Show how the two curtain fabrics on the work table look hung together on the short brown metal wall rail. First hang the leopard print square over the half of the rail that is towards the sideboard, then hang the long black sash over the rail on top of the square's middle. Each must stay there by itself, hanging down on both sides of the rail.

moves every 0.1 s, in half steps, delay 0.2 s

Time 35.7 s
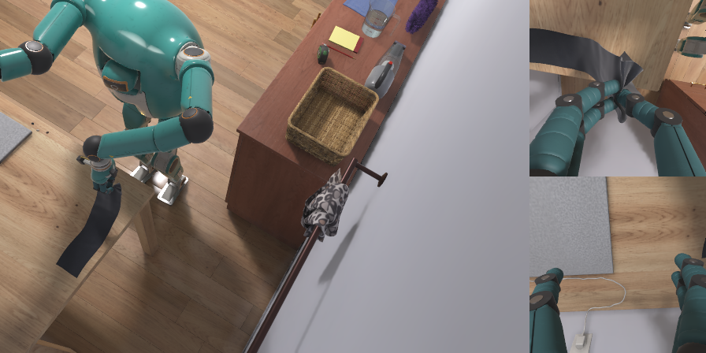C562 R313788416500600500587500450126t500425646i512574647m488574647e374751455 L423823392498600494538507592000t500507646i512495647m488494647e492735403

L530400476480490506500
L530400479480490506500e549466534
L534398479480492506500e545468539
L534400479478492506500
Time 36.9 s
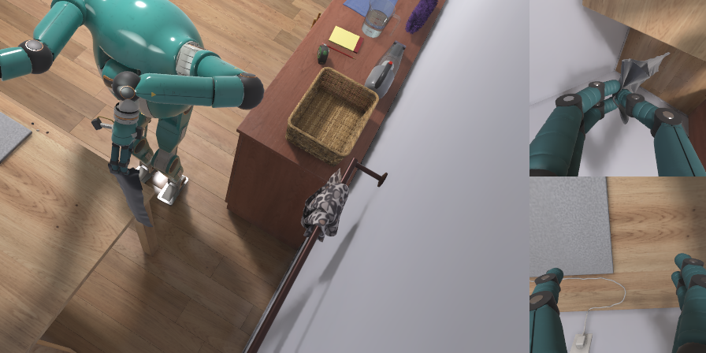C562 R313788416500600500587500450126t500425646i512574647m488574647e374751455 L445757377491585448515553583000t500507646i512495647m488495647e523720422

L545406480478490502500
L545406480476488502500
L545406480476488502500
L545408482476488500500e504500504
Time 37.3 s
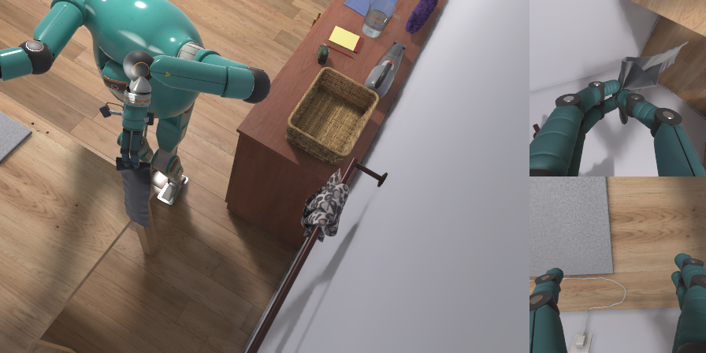C562 R313788416500600500587500450126t500425646i512574647m488574647e374751455 L454736373494574433508567574000t500507646i512495647m488495647e526719426

L549410482476488500500e502502500
L551408482476488500500
L549408482476488498500
L551410484474488498500
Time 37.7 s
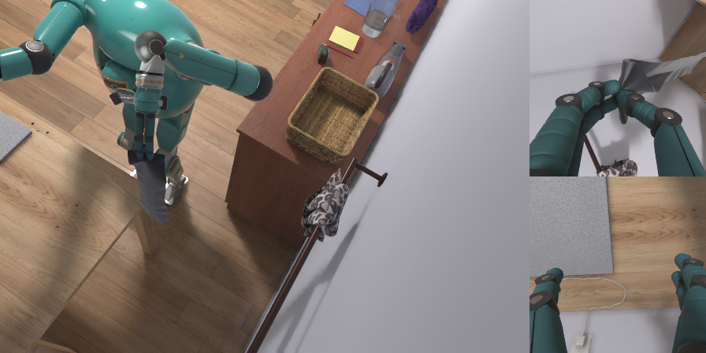C562 R313789416500600500587500450126t500425646i512574647m488574647e374752455 L465715368500561421501579561000t500507646i512495647m488495647e527719427

L551412484474488498500
L555412484476486498500
L555412486476486496500
L557412487476486496500e492496497
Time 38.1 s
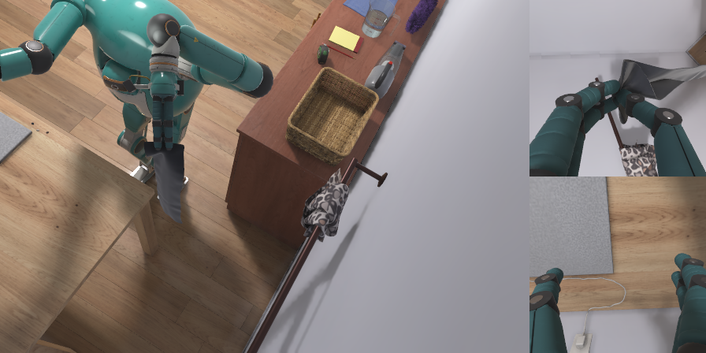C562 R313788416500600500587500450126t500425646i512574647m488574647e374751455 L476695364507546411497589546000t500507646i512495647m488495647e527717429

L559414487476484496500
L563418485475484494500
L565416487473484494500e492496497
L565420489475484494500e489500493
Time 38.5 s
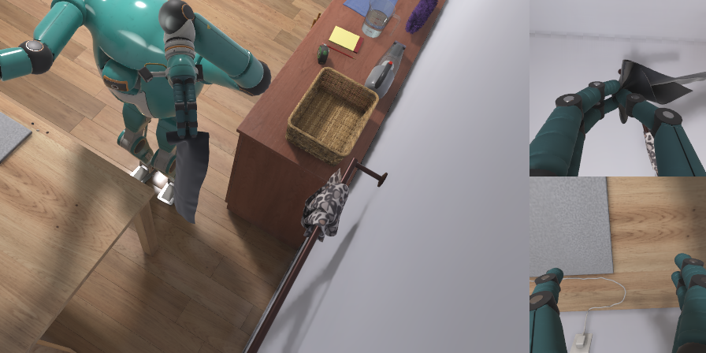C562 R313788416500600500587500450126t500425646i512574647m488574647e374751455 L489675361518530406495595529000t500507646i512495647m488495647e525715429

L567424487475482492500e490496495
L571426486475482490500e492498495
L575426488475482490500e494500494
L579434488477482490500e496500496
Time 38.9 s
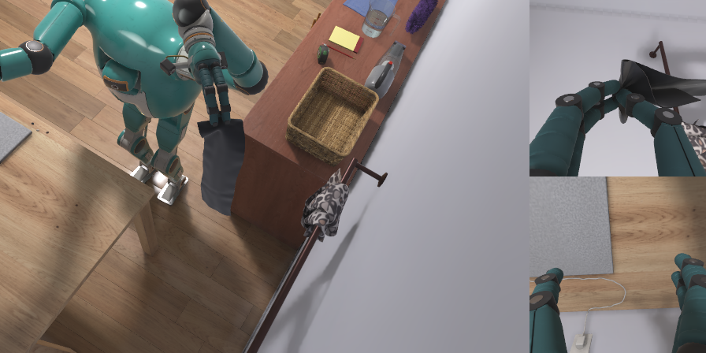C562 R313789416500600500587500450126t500425646i512574647m488574647e374752455 L504657358531511406497599511000t500507646i512495647m488495647e523714428

L583438489477482490500e498502496
L587446487477482490500e499506492
L591450487477480488500e506506498
L595456486479480488500e510506505
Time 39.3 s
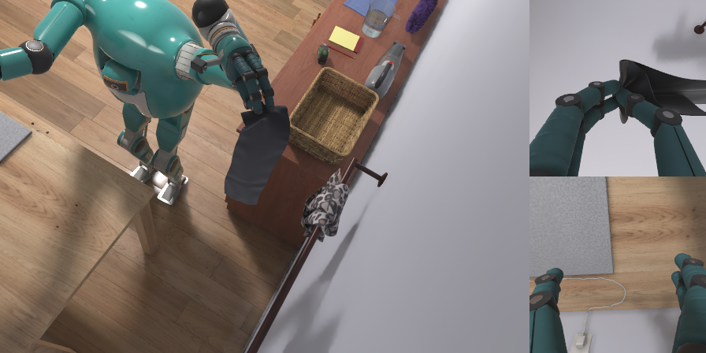C562 R313789416500600500587500450126t500425646i512574647m488574647e374751455 L522642356543493410504600494000t500507646i512495647m488495647e522714428

L597466486479480486500
L595476488481482485500
L591482489483484487500
L583488489485486489500
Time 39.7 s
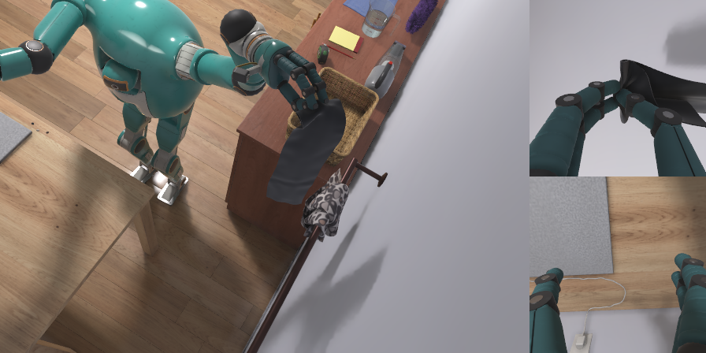C562 R313789416500600500587500450126t500425646i512574647m488574647e374751455 L543632353554475420515597480000t500507646i512495647m488495647e523715428

L574494492487488489500
L564496493487488489500
L556498494489490491500
L548500494491492493500
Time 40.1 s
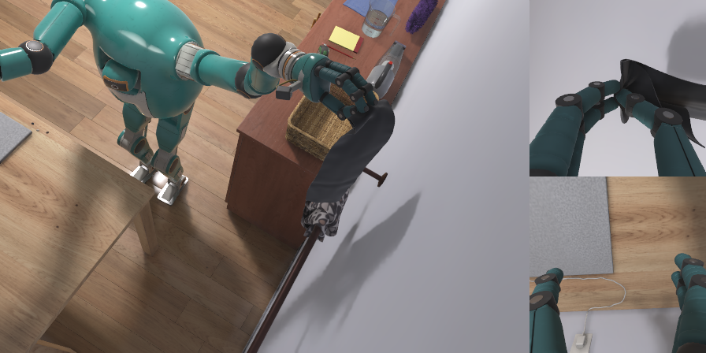C562 R313788416500600500587500450126t500425646i512574647m488574647e374751455 L561629351560462430526592471000t500507646i512495647m488495647e525717427

L544500494492492495500
L544498494494492494500
L538498495494494494500
L524500498496496496500
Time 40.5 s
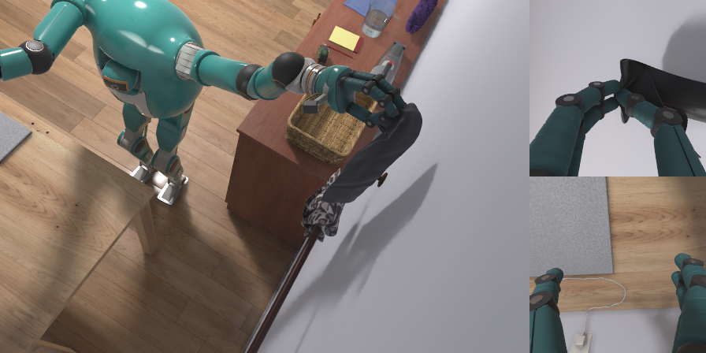C562 R313788416500600500587500450126t500425646i512574647m488574647e374751455 L573628349562453437533588467000t500507646i512495647m488495647e525717427

hold
hold
hold
hold
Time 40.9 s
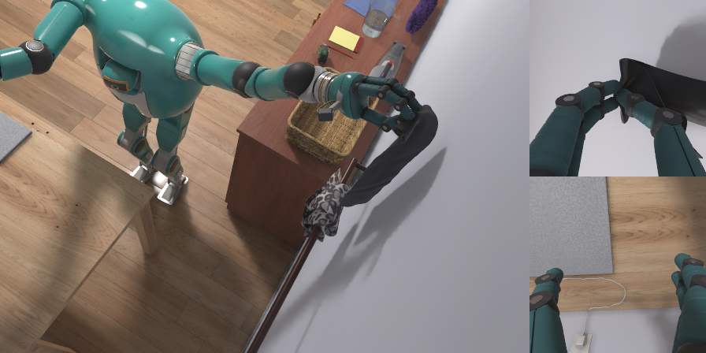C562 R313788416500600500587500450126t500425646i512574647m488574647e374751455 L578628349563450440536587466000t500507646i512495647m488495647e523715427

hold
hold
hold
hold
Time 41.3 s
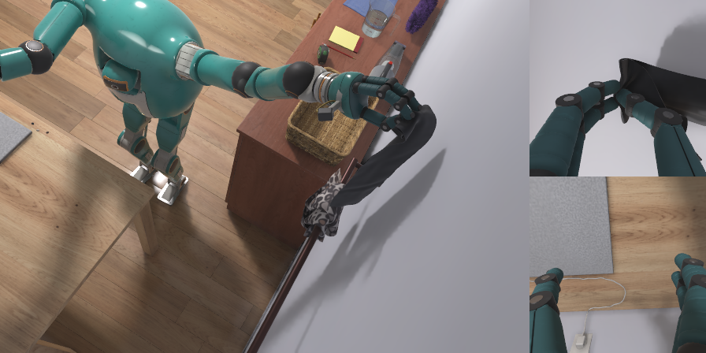C562 R313788416500600500587500450126t500425646i512574647m488574647e374751455 L578628349563450440536587466000t500507646i512495647m488495647e523715427

hold
hold
hold
hold
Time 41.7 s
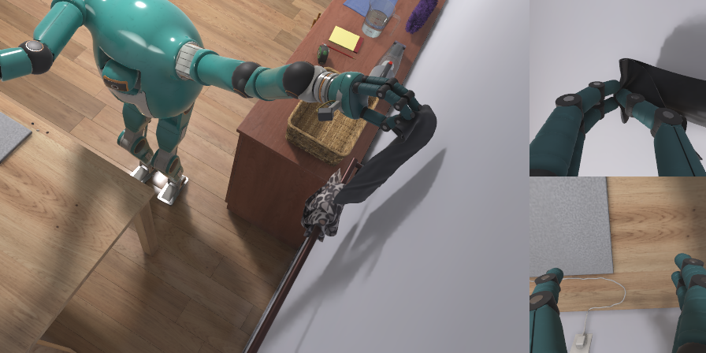C562 R313788416500600500587500450126t500425646i512574647m488574647e374751455 L578628349563450440536587466000t500507646i512495647m488495647e523715427

hold
hold
hold
hold
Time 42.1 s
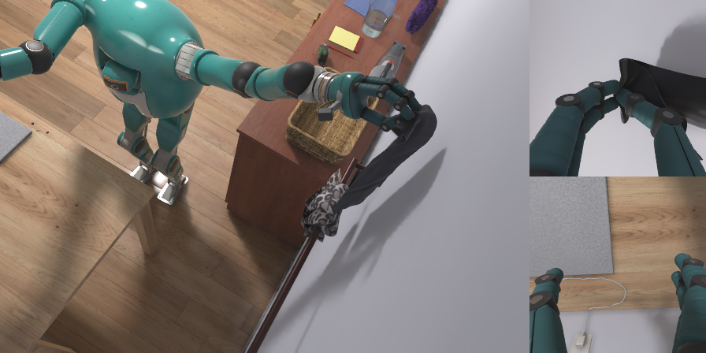C562 R313788416500600500587500450126t500425646i512574647m488574647e374751455 L578628349563450440536587466000t500507646i512495647m488495647e523715427

hold
hold
hold
hold
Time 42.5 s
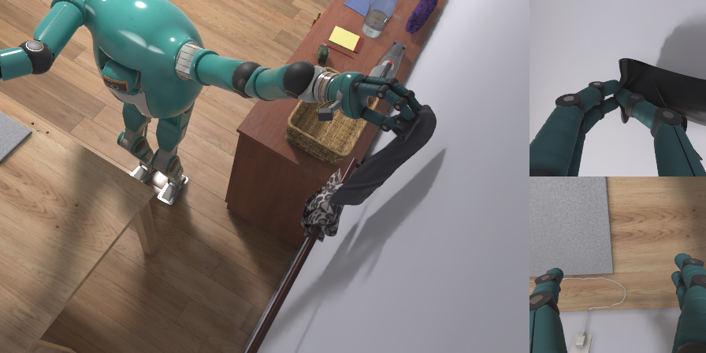C562 R313788416500600500587500450126t500425646i512574647m488574647e374751455 L578628349563450440536587466000t500507646i512495647m488495647e523715427

hold
hold
hold
hold
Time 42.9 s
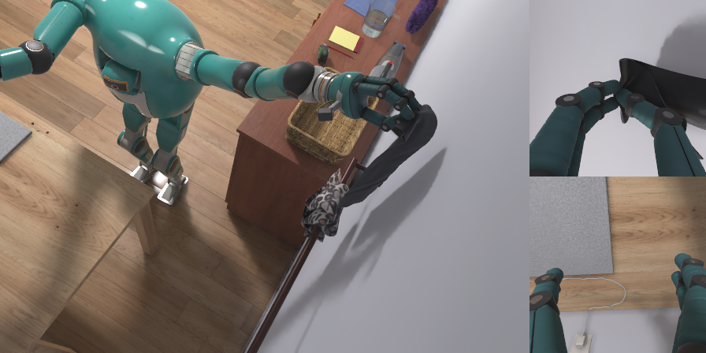C562 R313788416500600500587500450126t500425646i512574647m488574647e374751455 L578628349563450440536587466000t500507646i512495647m488495647e523715427

hold
hold
hold
hold
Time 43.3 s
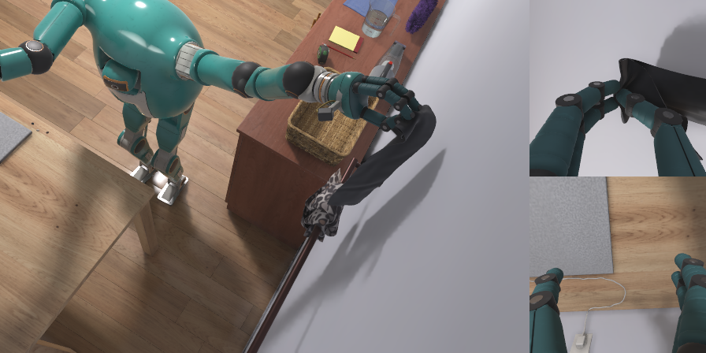C562 R313788416500600500587500450126t500425646i512574647m488574647e374751455 L578628349563450440536587466000t500507646i512495647m488495647e523715427

hold
hold
hold
hold
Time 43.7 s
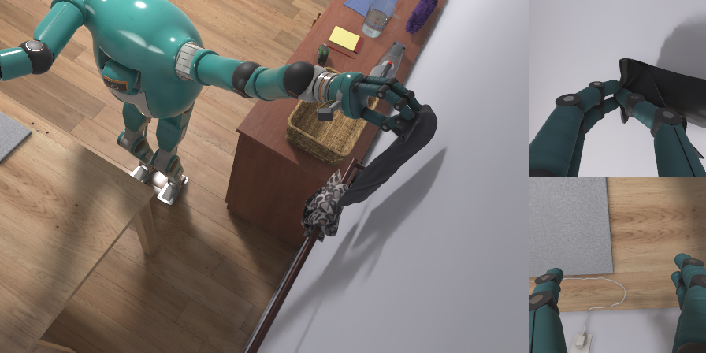C562 R313788416500600500587500450126t500425646i512574647m488574647e374751455 L578628349563450440536587466000t500507646i512495647m488495647e523715427

hold
hold
hold
hold
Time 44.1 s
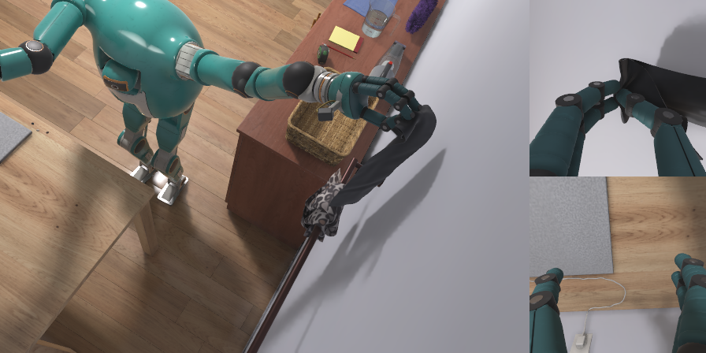C562 R313788416500600500587500450126t500425646i512574647m488574647e374751455 L578628349563450440536587466000t500507646i512495647m488495647e523715427

hold
hold
hold
hold
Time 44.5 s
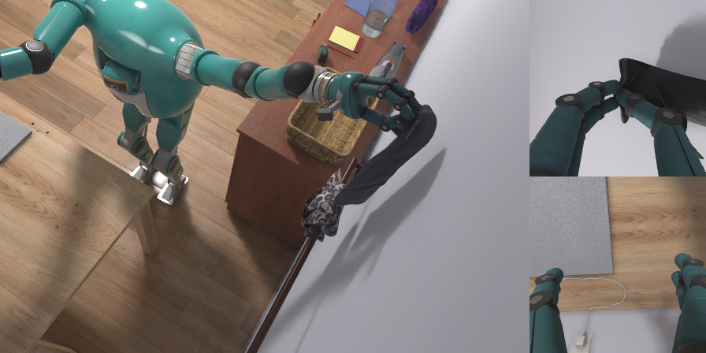C562 R313788416500600500587500450126t500425646i512574647m488574647e374751455 L578628349563450440536587466000t500507646i512495647m488495647e523715427

hold
hold
hold
hold
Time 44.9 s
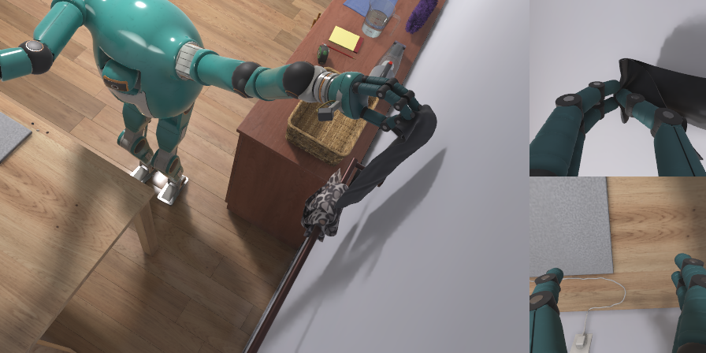C562 R313788416500600500587500450126t500425646i512574647m488574647e374751455 L578628349563450440536587466000t500507646i512495647m488495647e523715427

hold
hold
hold
hold
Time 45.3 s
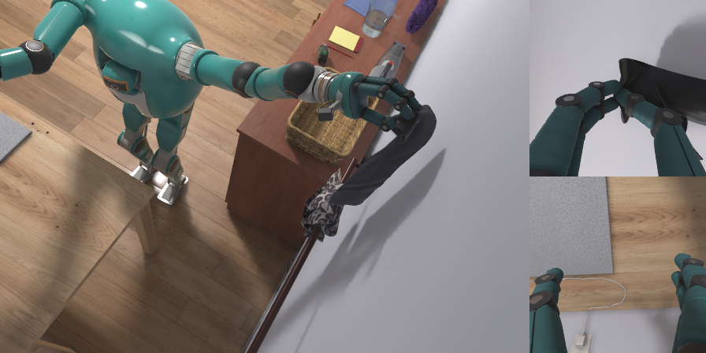C562 R313788416500600500587500450126t500425646i512574647m488574647e374751455 L578628349563450440536587466000t500507646i512495647m488495647e523715427

hold
hold
hold
hold
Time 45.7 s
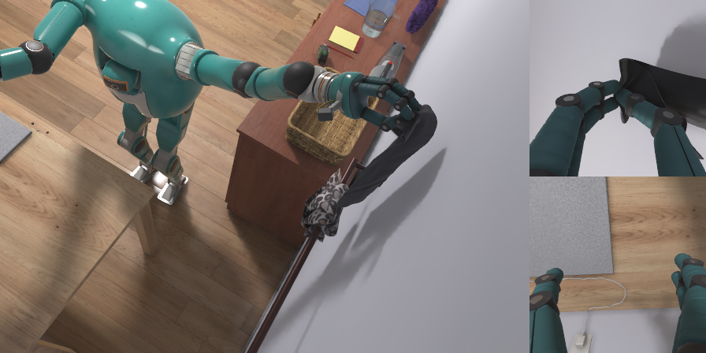C562 R313788416500600500587500450126t500425646i512574647m488574647e374751455 L578628349563450440536587466000t500507646i512495647m488495647e523715427

hold
hold
hold
L510508495
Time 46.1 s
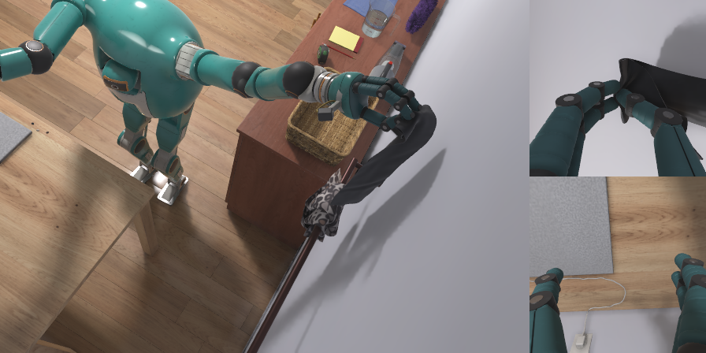C562 R313788416500600500587500450126t500425646i512574647m488574647e374751455 L578628349563450440536587466000t500507646i512495647m488495647e523715427

L517516491
L521520488
L521518488
L519518488
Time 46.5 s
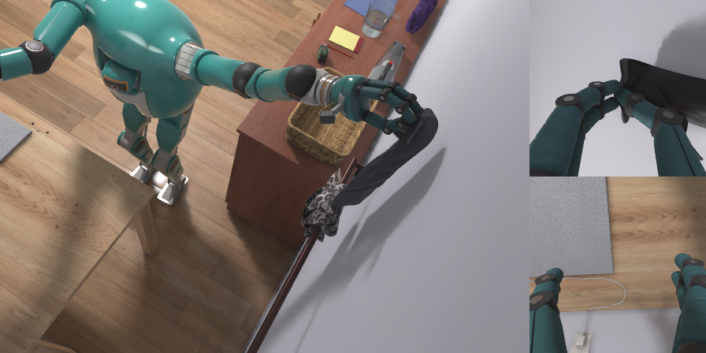C562 R313788416500600500587500450126t500425646i512574647m488574647e374751455 L580630348563450440536587465000t500507646i512495647m488495647e523716427

L515518489
L517518491502502502500
L517518491
L515518493502500502500
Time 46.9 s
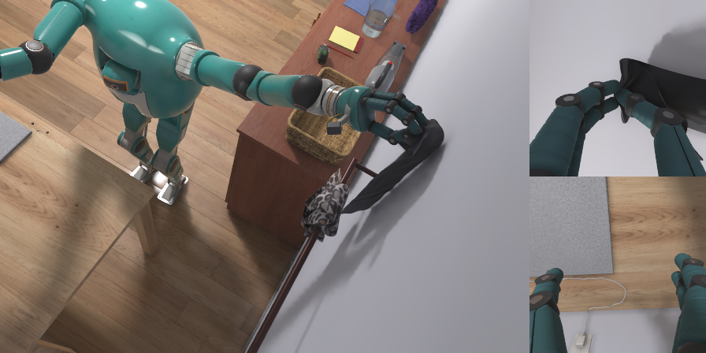C562 R313788416500600500587500450126t500425646i512574647m488574647e374751455 L584633345563450440536586465000t500507646i512495647m488495647e524717426

L513520493504498504500
L511520493504496504500
L509520493502494504500
L509522493502492504500
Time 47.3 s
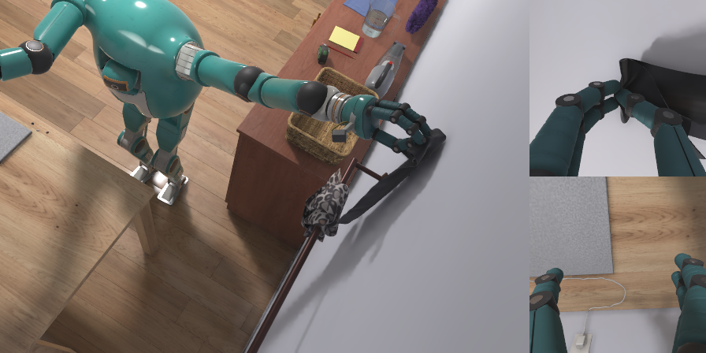C562 R313788416500600500587500450126t500425646i512574647m488574647e374751455 L587638343564453439534588467000t500507646i512495647m488495647e524718425

L508524495504490506500
L504528498509490509500
L502530498511490513500
L500532498513488517500
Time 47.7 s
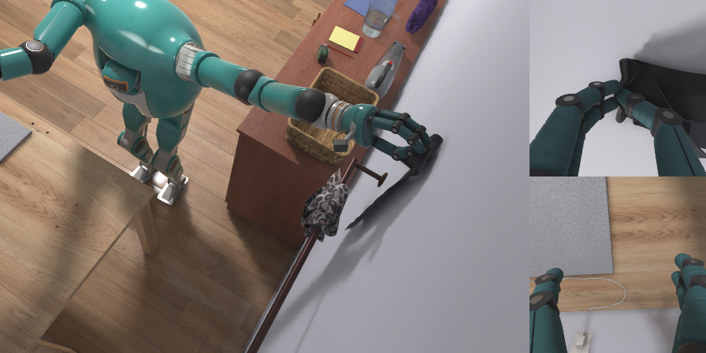C562 R313788416500600500587500450126t500425646i512574647m488574647e374751455 L590643342569456442533590472000t500507646i512495647m488495647e525720424

L498532498514488519500
L498520500509492511500
hold
hold
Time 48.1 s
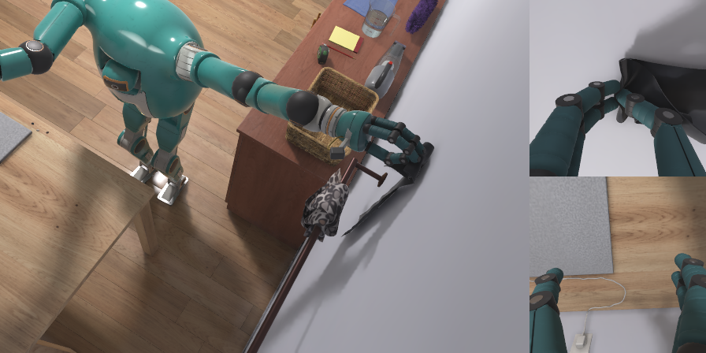C562 R313788416500600500587500450126t500425646i512574647m488574647e374751455 L590650342578470444524595483000t500507646i512495647m488495647e523720423

hold
L498500500
hold
hold
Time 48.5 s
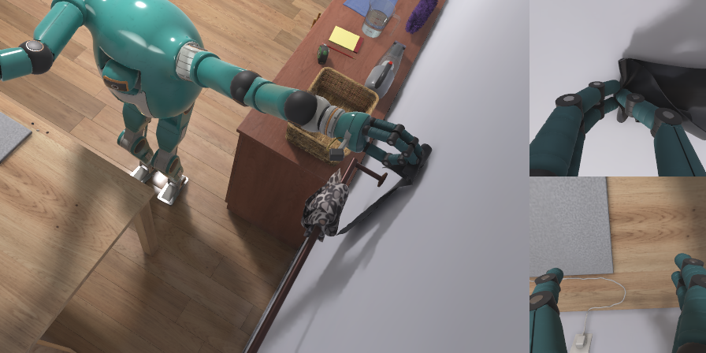C562 R314788416500600500587500450126t500425646i512574647m488574647e374751455 L590651342579472445523596484000t500507646i512495647m488495647e522719423

hold
hold
hold
hold
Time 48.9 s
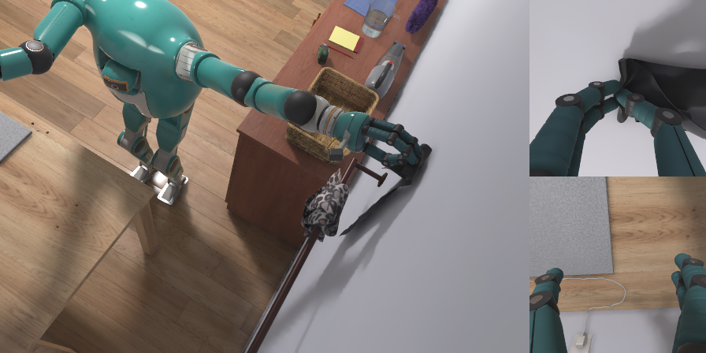C562 R313788416500600500587500450126t500425646i512574647m488574647e374751455 L590651342579472445523596484000t500507646i512495647m488495647e523720423

hold
hold
hold
hold
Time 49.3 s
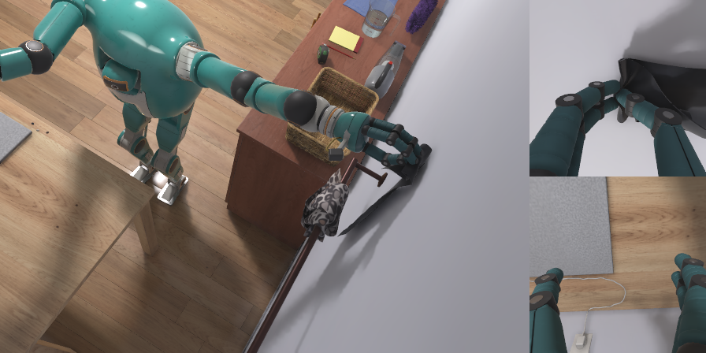C562 R313788416500600500587500450126t500425646i512574647m488574647e374751455 L590651342579472445523596484000t500507646i512495647m488495647e523720423

hold
L498526500507500513500
L498554500514500525500e523512506
L498564502518500527500
L496566502518500527500
L494566502518500525500
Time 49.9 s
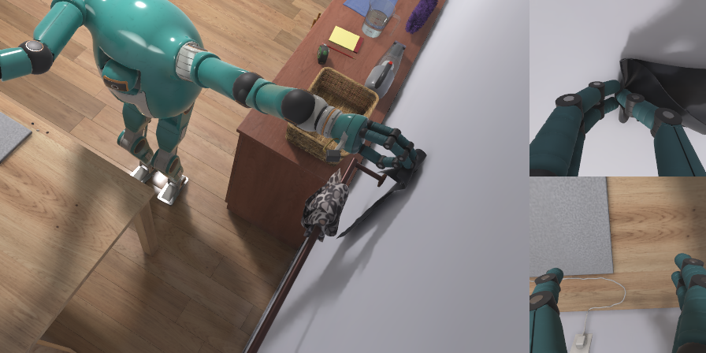C562 R313788416500600500587500450126t500425646i512574647m488574647e374751455 L589657342581482444514598489000t500507646i512495647m488495647e525721423

L494568502516502523500
L494568504514502523500
L494568506514502521500
L485562509511502517500
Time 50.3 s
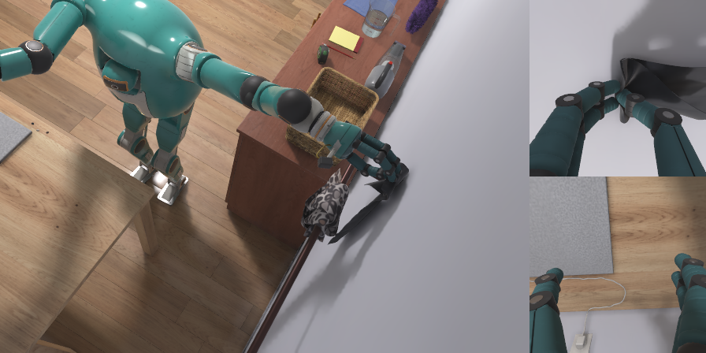C562 R313789416500600500587500450126t500425646i512574647m488574647e374751455 L588672342582504442497600502000t500507646i512495647m488495647e530726424

L473556514511504517500
L454542526509504515500
L437532537509504511500
L429530542504504506500
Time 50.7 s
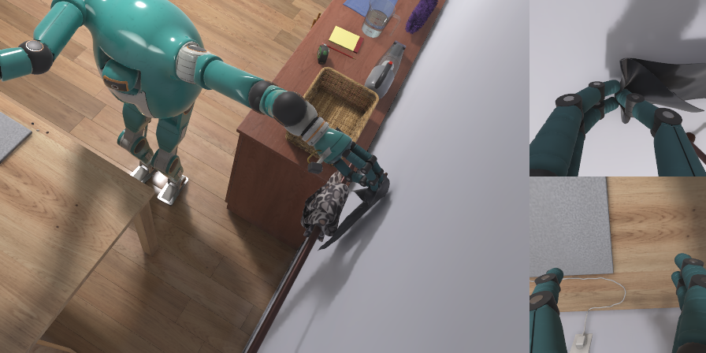C562 R313788416500600500587500450126t500425646i512574647m488574647e374751455 L585686344579521442483598512000t500507646i512495647m488495647e537731426

L427532542502502504500
L431538538
L435544535
L440554533
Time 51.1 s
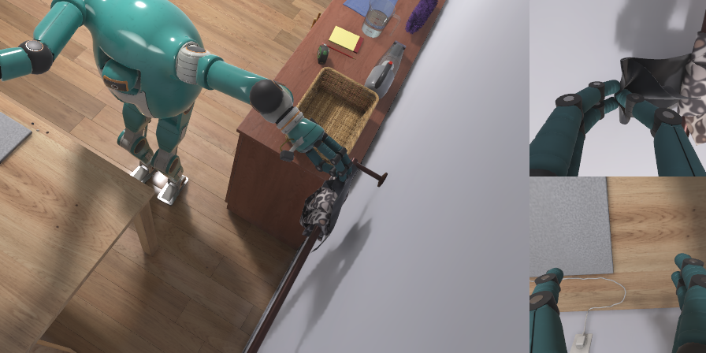C562 R313788416500600500587500450126t500425646i512574647m488574647e374751455 L570694353576527441479596516000t500507646i512495647m488495647e543736430

L448562530
L458570523
L467576517
L479582510e524526526
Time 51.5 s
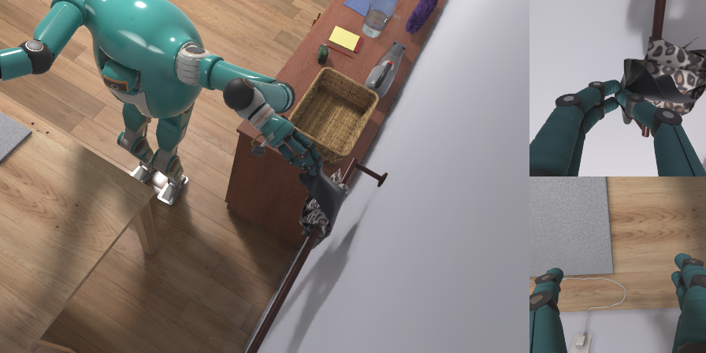C562 R313788416500600500587500450126t500425646i512574647m488574647e374751455 L557705360576527441478596516000t500507646i512495647m488495647e549741435

L489582507
L498576500
L506570496
L513560491
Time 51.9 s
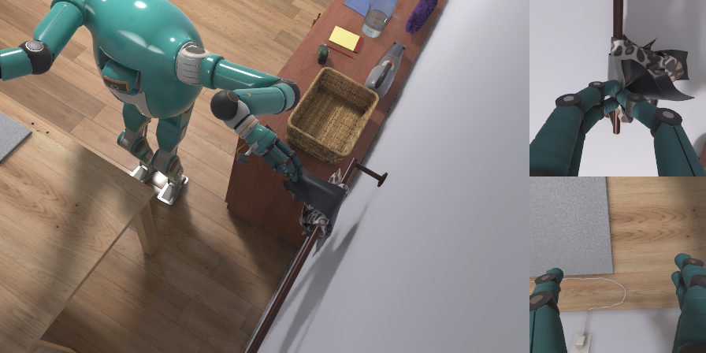C562 R313789416500600500587500450126t500425646i512574647m488574647e374752455 L552723363576527441478596516000t500507646i512495647m488495647e554746441

L519552490
L521548488
L519544488
L513528493
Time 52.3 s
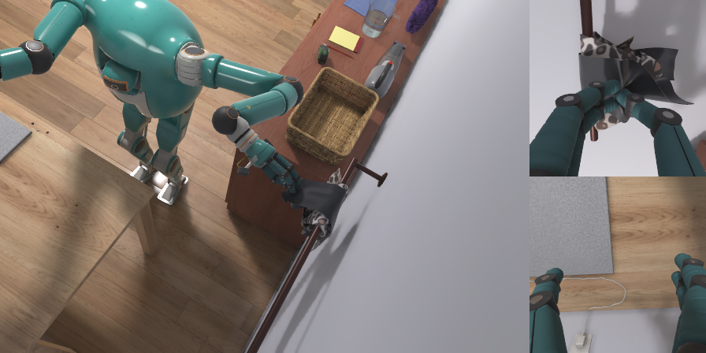C562 R313788416500600500587500450126t500425646i512574647m488574647e374751455 L554737362576528441478596516000t500507646i512495647m488495647e557749446

L504508498
hold
hold
hold
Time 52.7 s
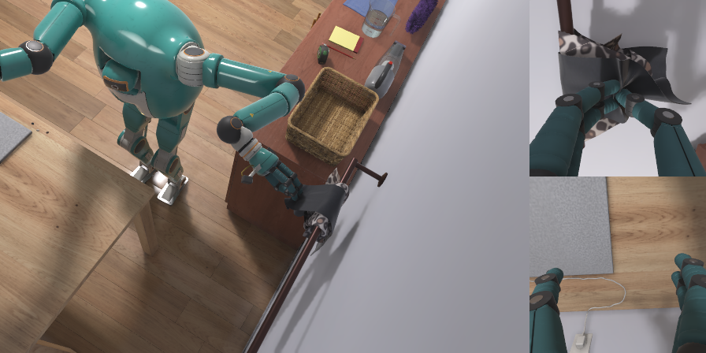C562 R313788416500600500587500450126t500425646i512574647m488574647e374751455 L557743360576528441478596517000t500507646i512495647m488495647e558750449

hold
L500498500
hold
hold
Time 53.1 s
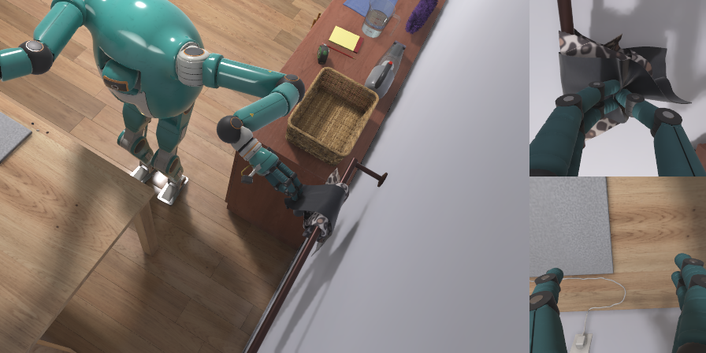C562 R313788416500600500587500450126t500425646i512574647m488574647e374751455 L557743360576528441477596517000t500507646i512495647m488495647e558749449

hold
hold
hold
hold
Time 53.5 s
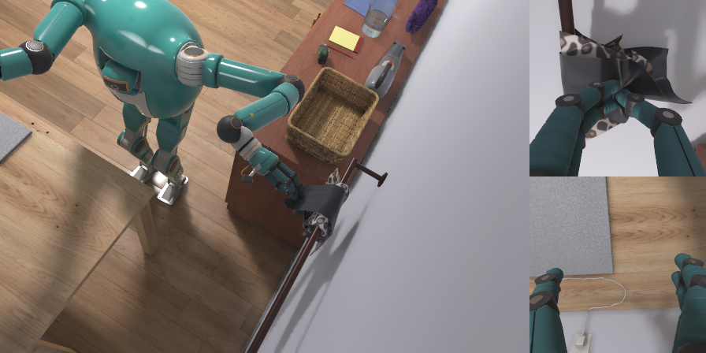C562 R313788416500600500587500450126t500425646i512574647m488574647e374751455 L557742360576528441477596517000t500507646i512495647m488495647e558749449

Lt500490495i500507496m500507496
Lt500501498i500497499m500497499
Lt500512500i500488500m500488500
Lt500515500i500485500m500485500
Lt500514500i500487500
Lt500507500i500493500
hold
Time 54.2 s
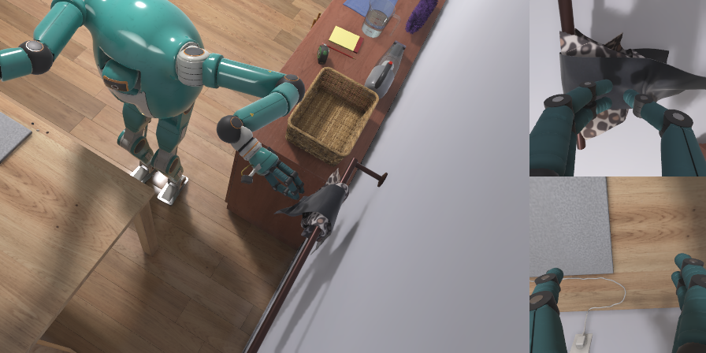C562 R313788416500600500587500450126t500425646i512574647m488574647e374751455 L557742360576528441477596517017t500518645i512483647m488483646e558749449

Lm500498500
L489496507500502500500t500509500i500491500m500491500
L469492517502504502500t500506500i500494500m500495500
L452488524504506502500t500508500i500492500m500492500
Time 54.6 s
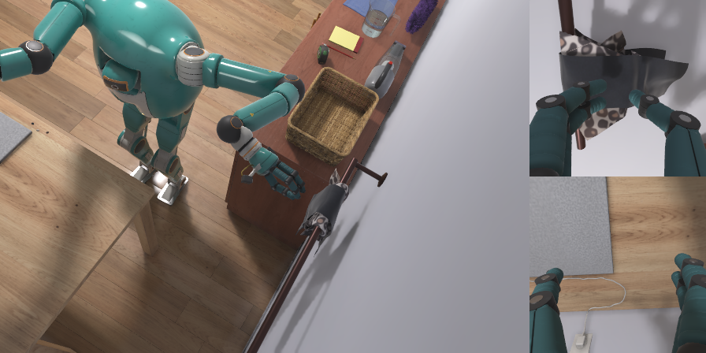C562 R313788416500600500587500450126t500425646i512574647m488574647e374751455 L557742360576528441477596517027t500522645i512479647m488478646e558749449

L444488527504508504500t500512500i500487500m500487500e495500484
L438488525504510504500t500518500i500482500m500482500e492500481
L434488523504512506500m500485500
L433492519506512506500
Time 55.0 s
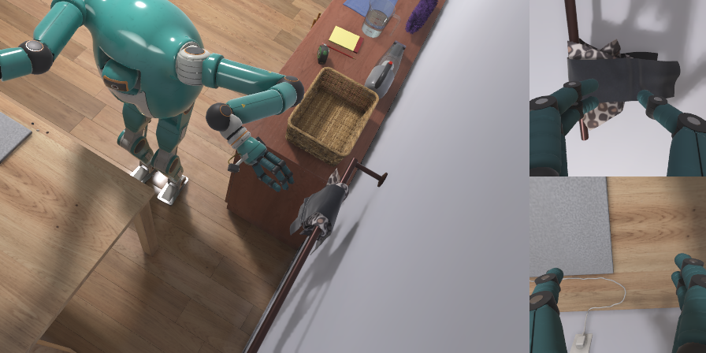C562 R313788416500600500587500450126t500425646i512574647m488574647e374751455 L546740365572531438477595520051t500535646i512467647m488467647e558749447

L443490517504512506500
L451492512504510504500e489478489
L461494509502508504500i500499500e492474497
L478498504502506502500
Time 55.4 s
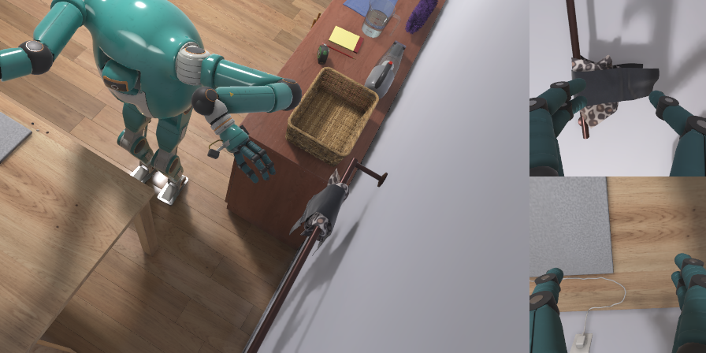C562 R313788416500600500587500450126t500425646i512574647m488574647e374751455 L533738369565536433475593526074t500546645i512455647m488455647e555747443

L494500500
hold
hold
hold
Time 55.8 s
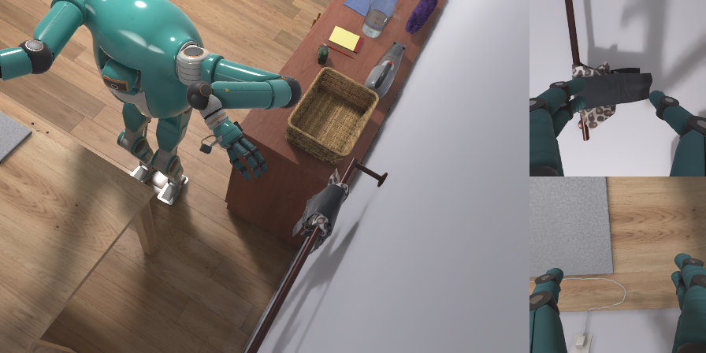C562 R313789416500600500587500450126t500425646i512574647m488574647e373751455 L529737370562537431475593528075t500547645i512455647m488455647e554744442

hold
hold
hold
hold
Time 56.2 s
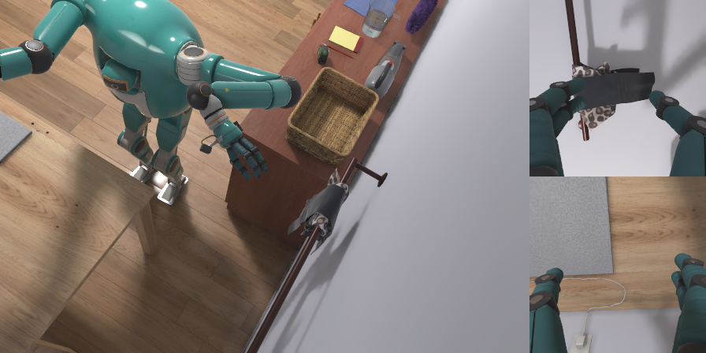C562 R313788416500600500587500450126t500425646i512574647m488574647e373751455 L529737370562537431475593528075t500547645i512455647m488455647e554744442

hold
hold
hold
hold
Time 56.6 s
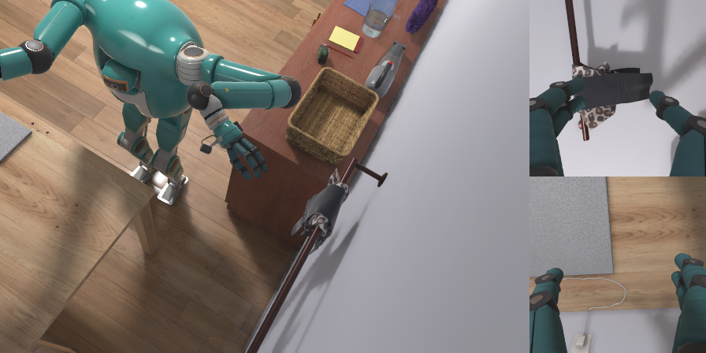C562 R313788416500600500587500450126t500425646i512574647m488574647e373751455 L529737370562537431475593528075t500547645i512455647m488455647e554744442

hold
hold
hold
hold
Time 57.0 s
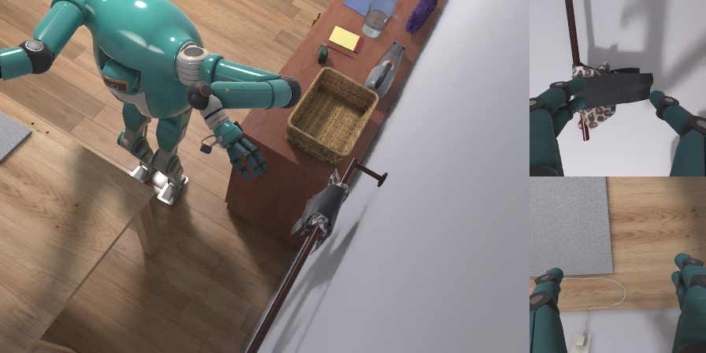C562 R313788416500600500587500450126t500425646i512574647m488574647e374751455 L529737370562537431475593528075t500547645i512455647m488455647e554744442

hold
hold
hold
